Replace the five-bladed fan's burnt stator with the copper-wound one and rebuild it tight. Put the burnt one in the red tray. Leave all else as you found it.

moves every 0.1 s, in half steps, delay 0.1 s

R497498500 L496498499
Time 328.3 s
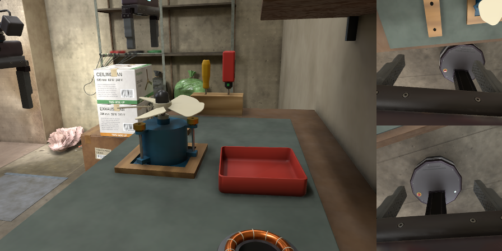C517 R410533387500600500462500407110e322500377 L467507462500600500462500408110e431411521

R497490500
R497476498e509500515
R497470498e510500523
R496474499e511500519
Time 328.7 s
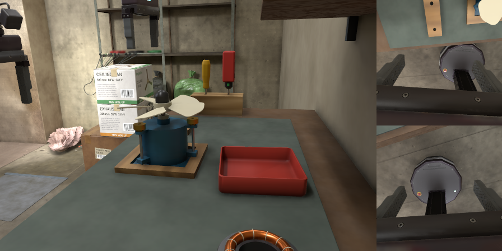C517 R410529387500600500462500407110e323500380 L467507462500600500462500408110e431411521

R497482500
hold
hold
hold
hold
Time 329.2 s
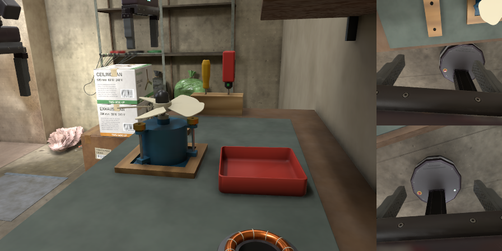C517 R410526387500600500462500407110e324500381 L467507462500600500462500408110e431412521

hold
hold
R496498499 L498498499
R494498498
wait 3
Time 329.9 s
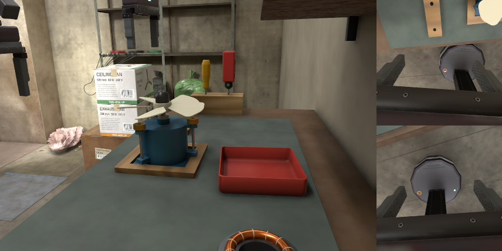C517 R409526387500600500462500407110e323500381 L467507462500600500462500408110e431411521

B503501502
B511503507
B521505514
B530508520
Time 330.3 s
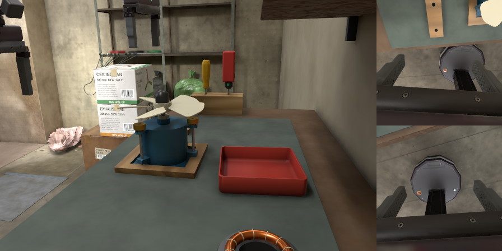C517 R414526388500600500464500407110e330500380 L470506465500600500464500407110e434412522

B538511525
B543512528
B544512530
B543512529
